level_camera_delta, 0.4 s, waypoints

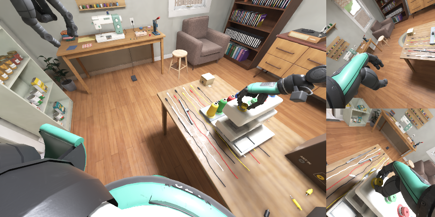R 372 383 335, 0 100 0, -67 0 74, 21, tips 16 27 124, 24 62 125, 6 64 125, -10 40 58, -21 40 52. L -272 97 339, 5 99 13, -34 13 -93, 40, tips 15 -19 125, 24 -74 126, 6 -74 125, -10 -40 66, -21 -40 59. Base. Head 20 48. Camera 645, -1 77 64, 100 2 0

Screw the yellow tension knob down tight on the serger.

R500500501500579500485t502518495i499492497m500491497r500500500l500500500 L500500500500500500501t500500500i500499500m500500500r500500500l500500500 B500500500 E498500
